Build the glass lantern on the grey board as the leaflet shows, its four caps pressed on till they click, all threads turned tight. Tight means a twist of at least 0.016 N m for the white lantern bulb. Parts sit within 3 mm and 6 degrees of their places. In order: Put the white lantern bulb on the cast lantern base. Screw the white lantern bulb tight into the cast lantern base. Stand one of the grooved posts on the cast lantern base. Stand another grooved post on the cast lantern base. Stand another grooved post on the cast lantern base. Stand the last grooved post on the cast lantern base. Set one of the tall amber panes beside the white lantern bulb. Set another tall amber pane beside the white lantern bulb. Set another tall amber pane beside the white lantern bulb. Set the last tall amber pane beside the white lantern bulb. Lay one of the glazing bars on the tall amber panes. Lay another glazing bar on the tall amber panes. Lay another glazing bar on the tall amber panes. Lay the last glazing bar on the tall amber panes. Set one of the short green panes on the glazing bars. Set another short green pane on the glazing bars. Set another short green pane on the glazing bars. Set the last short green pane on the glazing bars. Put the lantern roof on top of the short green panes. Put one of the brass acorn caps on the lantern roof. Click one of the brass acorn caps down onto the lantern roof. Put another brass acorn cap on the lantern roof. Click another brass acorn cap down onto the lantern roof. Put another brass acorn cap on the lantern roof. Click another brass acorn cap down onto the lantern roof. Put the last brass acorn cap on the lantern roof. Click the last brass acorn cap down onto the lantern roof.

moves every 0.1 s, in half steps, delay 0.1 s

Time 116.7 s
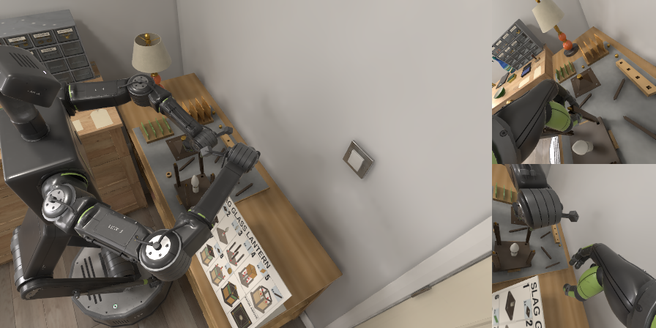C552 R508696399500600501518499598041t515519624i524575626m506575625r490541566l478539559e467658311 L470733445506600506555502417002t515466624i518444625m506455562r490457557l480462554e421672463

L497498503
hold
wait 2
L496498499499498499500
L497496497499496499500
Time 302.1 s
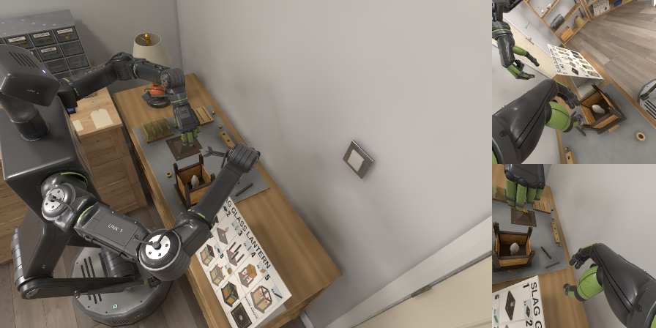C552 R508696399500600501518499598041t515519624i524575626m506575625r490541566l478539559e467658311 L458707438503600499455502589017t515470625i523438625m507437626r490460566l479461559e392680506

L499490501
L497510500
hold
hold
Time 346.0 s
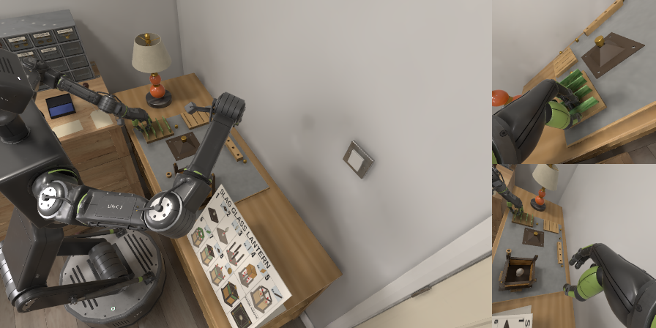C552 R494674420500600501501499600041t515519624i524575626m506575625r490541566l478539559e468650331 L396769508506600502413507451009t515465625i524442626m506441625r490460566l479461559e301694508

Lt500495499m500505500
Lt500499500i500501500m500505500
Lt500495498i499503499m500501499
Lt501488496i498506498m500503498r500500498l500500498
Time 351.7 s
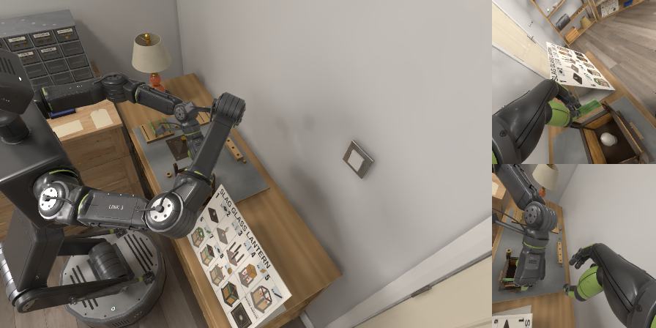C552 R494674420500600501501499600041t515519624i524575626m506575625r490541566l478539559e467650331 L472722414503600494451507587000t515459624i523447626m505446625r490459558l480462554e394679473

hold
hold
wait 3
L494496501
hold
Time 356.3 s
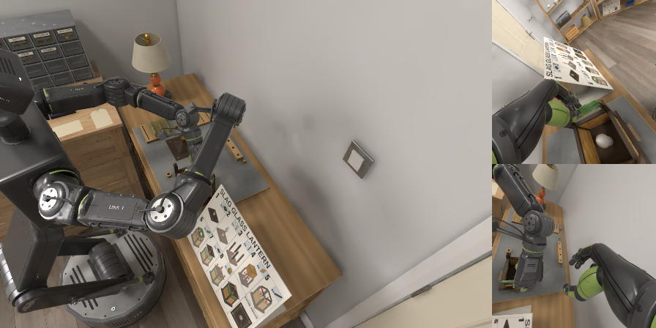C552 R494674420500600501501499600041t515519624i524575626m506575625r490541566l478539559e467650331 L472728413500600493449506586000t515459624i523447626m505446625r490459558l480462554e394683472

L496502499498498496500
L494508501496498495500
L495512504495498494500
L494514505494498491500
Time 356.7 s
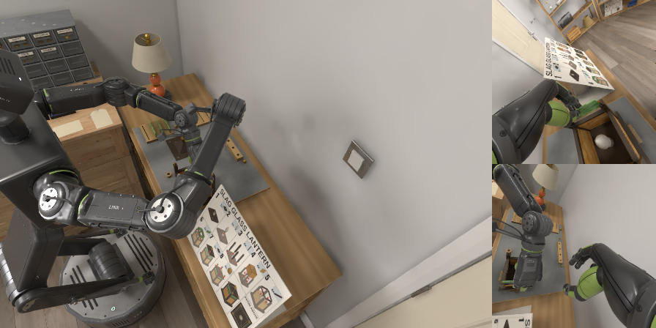C552 R494674420500600501501499600041t515519624i524575626m506575625r490541566l478539559e467650331 L472729413502600492448508585000t515459624i523447626m505446625r490459558l480462554e393684474

L495514504494498491500
L496512499494498491500
L497510498
L497510498
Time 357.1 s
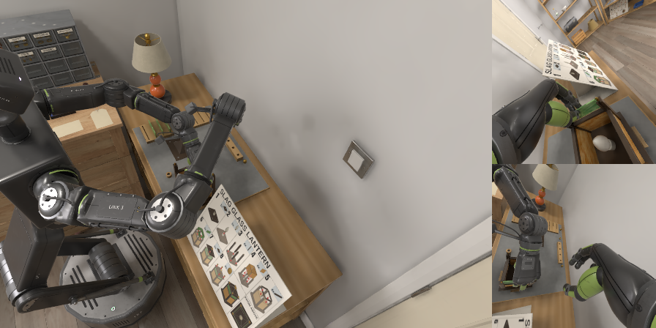C552 R494674420500600501501499600041t515519624i524575626m506575625r490541566l478539559e467650331 L472733414509599487447516583000t515459624i523447626m505446625r490459558l480462554e390688477

L498508499
L497504500
L497500500
hold
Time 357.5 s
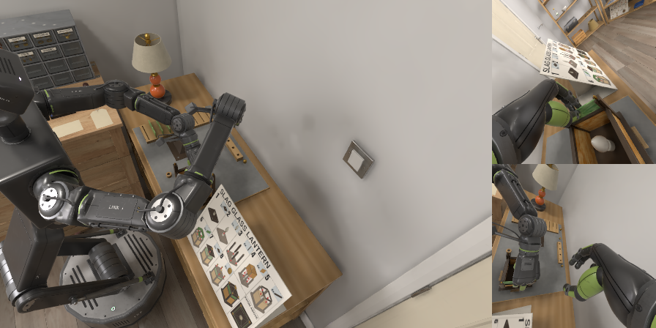C552 R494674420500600501501499600041t515519624i524575626m506575625r490541566l478539559e467650331 L472735414509599487447516583000t515459624i523447626m505446625r490459558l480462554e390690477

hold
Lt502487495i498507497m500505497l500501500
Lt501496499i499502499m500502499l500501500
Lt500501500i500499500m500499500l500499500
Lt500503500i500497500m500497500l500499500
Lt500505500i500495500m500495500
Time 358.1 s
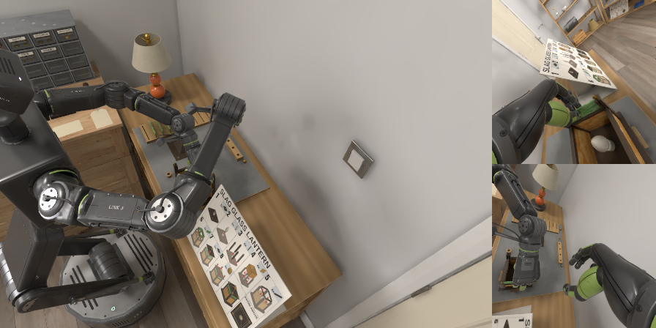C552 R494674420500600501501499600041t515519624i524575626m506575625r490541566l478539559e467650331 L472735414509599487447516583000t515460624i523446626m506445625r490459558l479462554e390690477

Lt500506500i500493500m500494500r500501503l500500502
Li501495500m500497500r500501506
Ll500499504
Lm501500500r500500504
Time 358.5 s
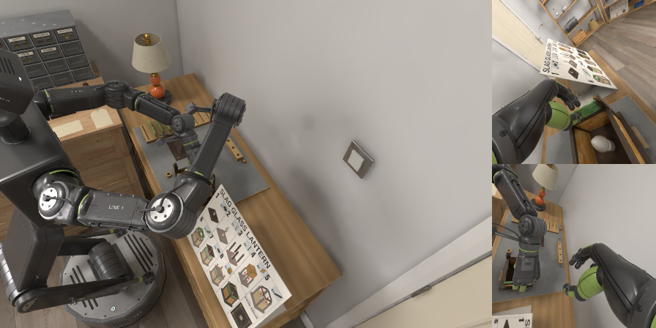C552 R494674420500600501501499600041t515519624i524575626m506575625r490541566l478539559e467650331 L472735414509599487447516583012t515466624i523439626m506439625r491460560l479462555e390690477

Ll500499503
Lr500500502
hold
hold
L497482500r500500501
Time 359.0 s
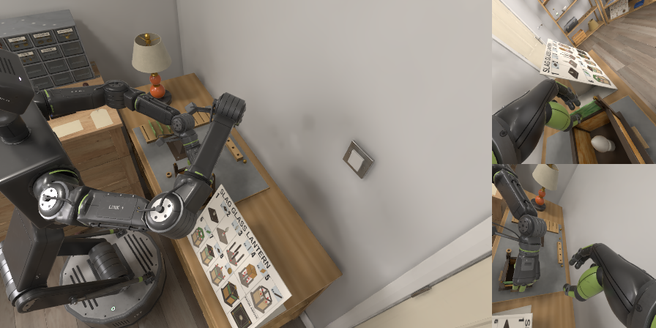C552 R494674420500600501501499600041t515519624i524575626m506575625r490541566l478539559e467650331 L472735414509599487447516583013t515467624i524439626m507439625r491460565l478460559e390690477

L495466504e502476504
L486462512500494500500
L478468528499488502500
L461480556499478504500
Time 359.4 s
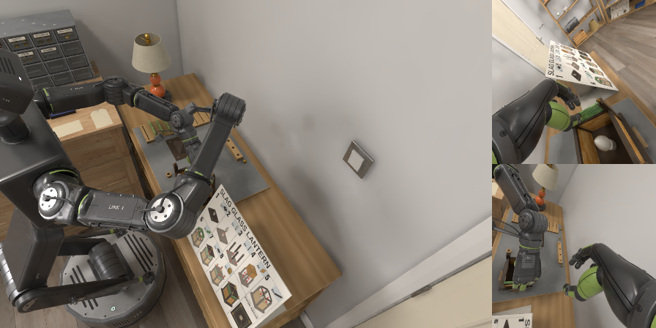C552 R494674420500600501501499600041t515519624i524575626m506575625r490541566l478539559e467650331 L471730415510599487446516582013t515467624i524439626m507439625r491460566l478460559e389686479

L445488578499466504500
L434494590500462503500e425472579
L430496595501460506500e420466571
L430500595501458506500e413474564
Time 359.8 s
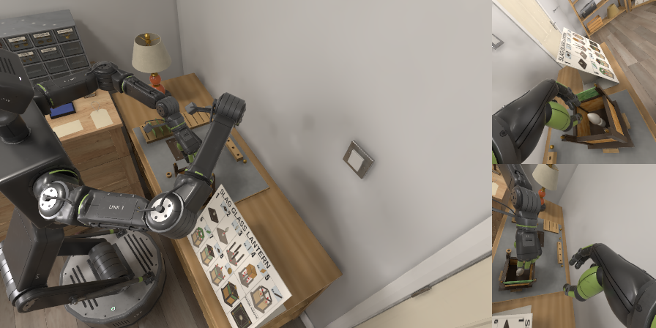C552 R494674420500600501501499600041t515519624i524575626m506575625r490541566l478539559e467650331 L460727431510599489428514568013t515467624i524439626m507439625r491460566l478460559e376680495

L430504595501458506500e413482554
L433506595499460504500e412484545
L433510595499460504500
L431510594502460504500
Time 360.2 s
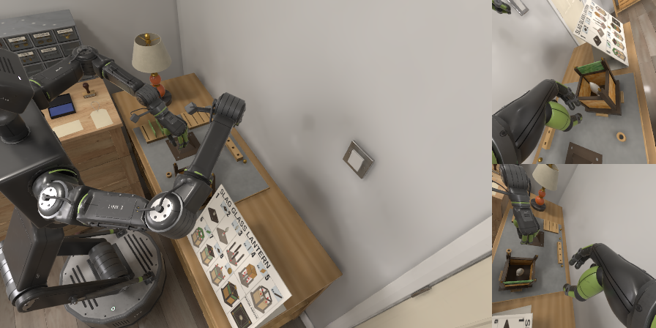C552 R494674420500600501501499600041t515519624i524575626m506575625r490541566l478539559e467650330 L445728452509599492410511542013t515467624i524439626m507439625r491460566l478460559e356675508

L431512594502460504500
L431516594502460504500
L431518594500460503500
L433522595500460503500e415502506
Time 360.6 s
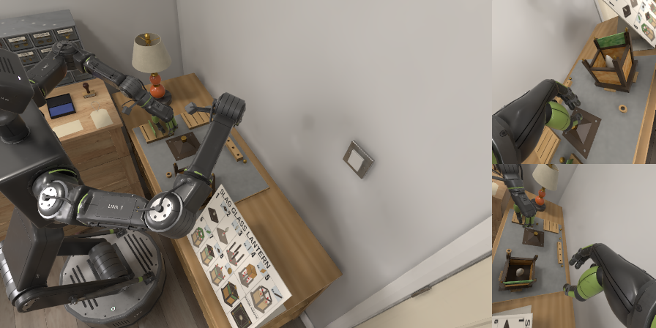C552 R494674420500600501501499600041t515519624i524575626m506575625r490541566l478539559e467650330 L431731473508600496401509513013t515467624i524439626m507439625r491460566l478460559e335677513

L434526590500460503500
L436530590503462502500
L435538589503462502500
L436544587502462501500
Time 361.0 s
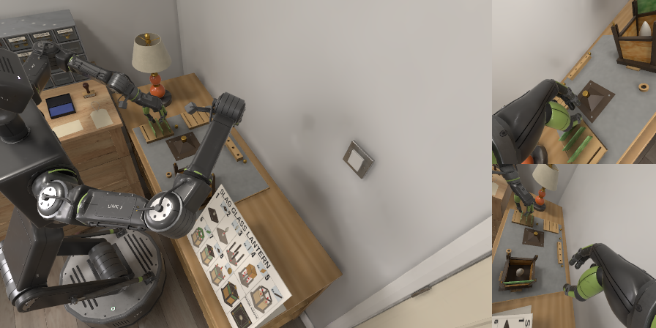C552 R494674420500600501501499600041t515519624i524575626m506575625r490541566l478539559e468650330 L417737494508600499402507482013t515467624i524439626m507439625r491460566l478460559e317678514

L441554580502464501500
L449568569502470501500
L460574553502476501500
L476562530502486501500
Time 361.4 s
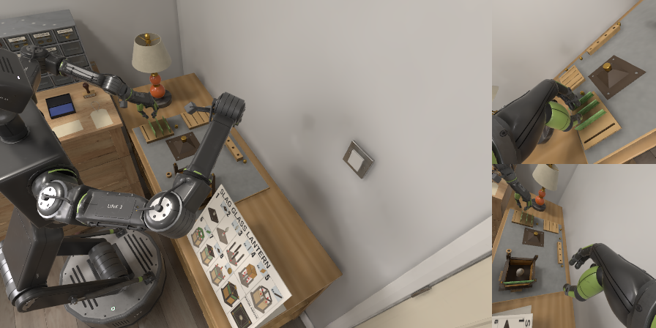C552 R494673420500600501501499600041t515519624i524575626m506575625r490541566l478539559e468650331 L405748511507600501409507459013t515467624i524439626m507439625r491460566l478460559e305683511

L490544510e507512500
L497520500e509504501
L501504498501500498500e506500502
Le502500501
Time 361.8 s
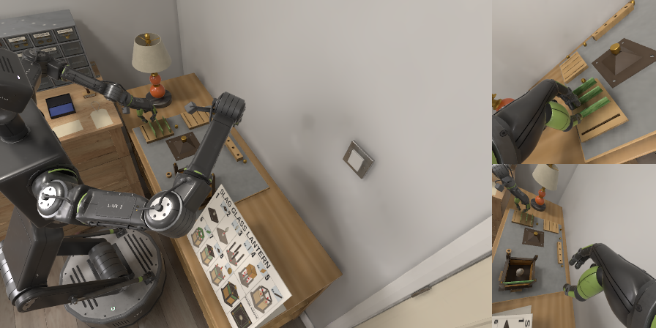C552 R494674420500600501501499600041t515519624i524575626m506575625r490541566l478539559e468650331 L401761517506600502413506451013t515467624i524439626m507439625r491460566l478460559e305686511

hold
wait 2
L498498499
hold
hold
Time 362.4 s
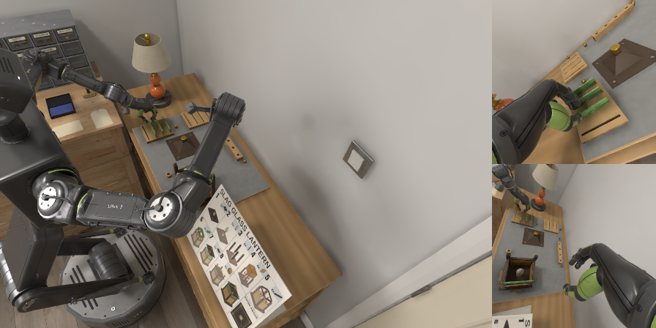C552 R494674420500600501501499600041t515519624i524575626m506575625r490541566l478539559e467650331 L401761516507600502413507451013t515467624i524439626m507439625r491460566l478460559e305686511

hold
hold
L500498497
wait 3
L504502491
L507510483
L509520480
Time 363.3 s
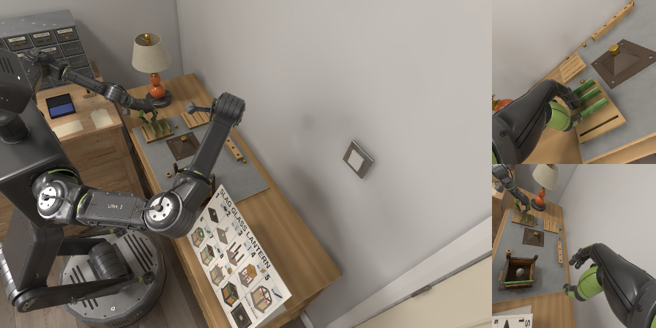C552 R494674420500600501501499600041t515519624i524575626m506575625r490541566l478539559e468650331 L402761515507600502413507451013t515467624i524439626m507439625r491460566l478460559e306686511

L509528480
L506528487
L501522496
L498510499
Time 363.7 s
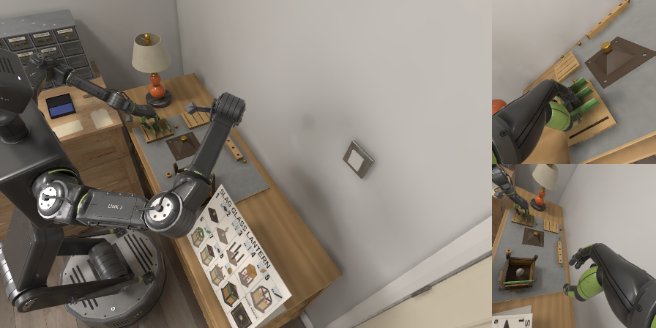C552 R494674420500600501501499600041t515519624i524575626m506575625r490541566l478539559e467650331 L404768512506600502413507451013t515467624i524439626m507439625r491460566l478460559e309690511

hold
L498498499
hold
Lt500495500i500506500m500505500
hold
Lt500495500i500506500m500505500
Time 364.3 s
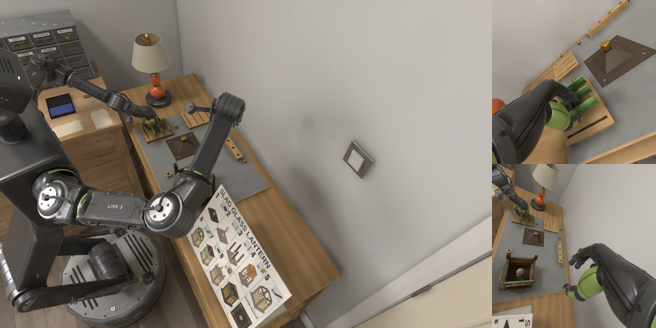C552 R494674420500600501501499600041t515519624i524575626m506575625r490541566l478539559e467650331 L404769512507600502413507451013t515467624i524439626m507439625r491460566l478460559e309691511

Lt500495500i500506500m500505500
Lt500496500i500506500m500505500
Lt500498500i499502499m500503500
Lt501493497i498504498m499502498r500500499
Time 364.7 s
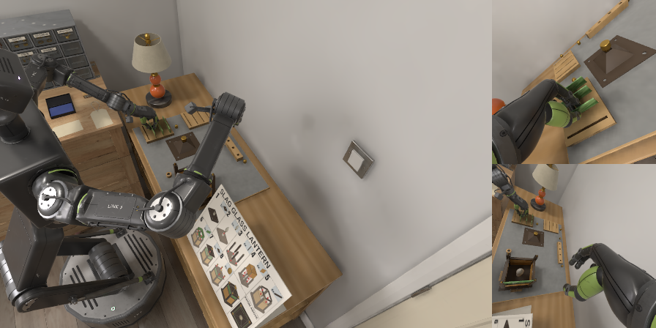C552 R494674420500600501501499600041t515519624i524575626m506575625r490541566l478539559e467650331 L404768512507600502413507451001t515462625i525446627m507446626r491460566l478460559e310691511

Lt502486495i498506497m499504497r500500497l500500498
Lt502481492i498507496m499506496l501500497
Lr500500497
Lt502481493i498509496m500507497r500500497l501499498
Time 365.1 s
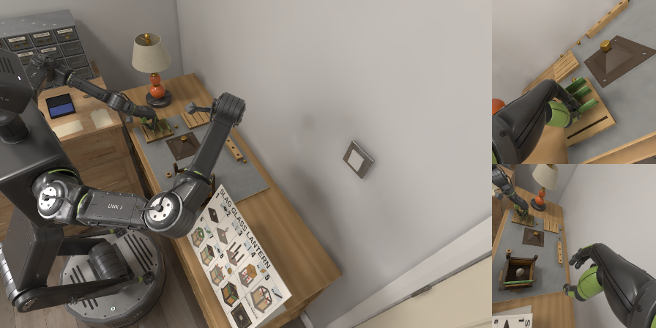C552 R494674420500600501501499600041t515519624i524575626m506575625r490541566l478539559e467650331 L404769512507600502413507451000t515461624i523448626m506447624r491460564l479460558e310691511

Ll500500498
Lt502483494i498511496r499500497l500500498
hold
Lr500499497l500499498
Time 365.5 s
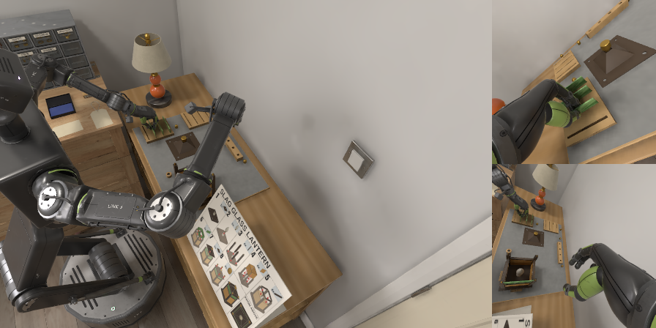C552 R494674420500600501501499600041t515519624i524575626m506575625r490541566l478539559e467650331 L404769512507600502413507451000t515460624i524447626m507447625r491460561l479460555e309691511

Ll502502500
hold
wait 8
L498494499
L498488499
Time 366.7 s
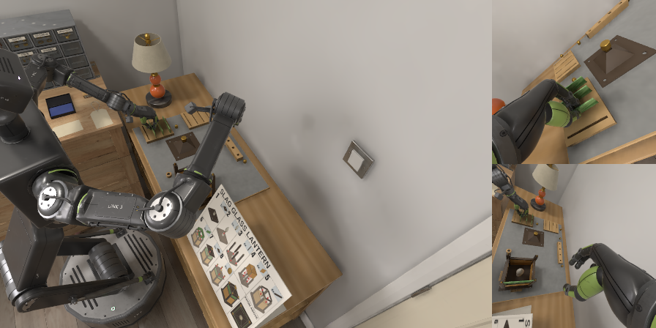C552 R494674420500600501501499600041t515519624i524575626m506575625r490541566l478539559e467650331 L404768512507600502413507451000t515460624i524447626m507447625r491459558l480462554e309691511

L498480499
L500472497
L502448494
L506424492502498501500
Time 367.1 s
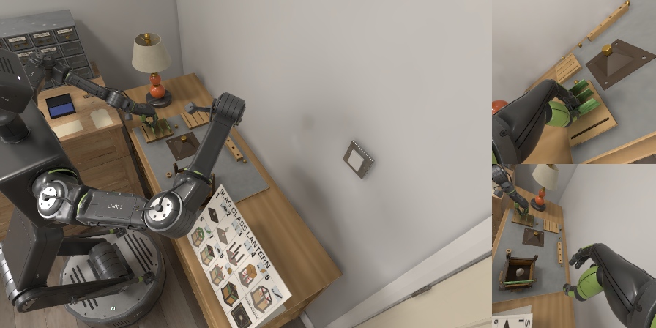C552 R494674420500600501501499600041t515519624i524575626m506575625r490541566l478539559e467650331 L404764512507600502413507451000t515460624i524447626m507447625r491459558l480462554e309689511

L521408478e511464508
L536402459
L551408445
L559422437
